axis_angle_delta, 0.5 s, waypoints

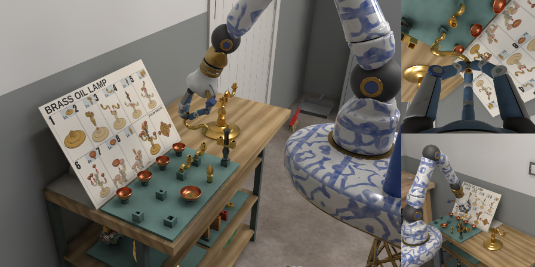R 511 126 185, 40 11 -91, 85 33 41, 10, tips 0 -12 146, 11 7 146, -12 8 147. Base. Camera -131 945 712, 51 -70 -49, -80 -59 1

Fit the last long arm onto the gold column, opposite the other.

position: 1.5 -7.0 1.9; rotation: -0.46 0.04 0.89 34.2; gripper: 0.0; thumb: 0.0 1.6 -0.9; index: -2.3 -1.0 -1.6; middle: 2.4 -1.5 -1.8
base: 0.0 0.0 0.0
